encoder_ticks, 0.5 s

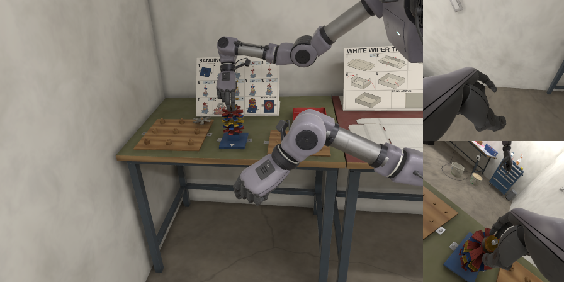R joints 44 14 55 47 -104 -93, 580 -304 947, 0 -1 -100, -6 100 -1, 42, tips 15 18 125, 23 75 125, 5 75 125, -11 40 66, -27 38 59. L joints -12 10 126 4 -76 45, 421 294 960, 14 -33 -93, -85 -52 6, 36, tips 15 -11 124, 24 -82 126, 5 -43 74, -11 -40 66, -27 -38 59. Torso joints 553. Base. Camera 321 984 1494, 24 -85 -47, -97 -22 -10
2553,2206,2670,2583,860,985,42,15,18,125,23,75,125,5,75,125,-11,40,66,-27,38,59,1915,2161,3486,2092,1184,2555,36,15,-11,124,24,-82,126,5,-43,74,-11,-40,66,-27,-38,59,553,0,0,2048

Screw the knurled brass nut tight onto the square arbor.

2660,2180,2473,2508,822,777,42,15,18,124,23,75,125,5,76,125,-11,40,65,-27,38,59,1915,2162,3486,2094,1183,2555,36,15,-11,124,23,-82,126,5,-44,73,-11,-40,66,-27,-38,59,553,0,0,2048
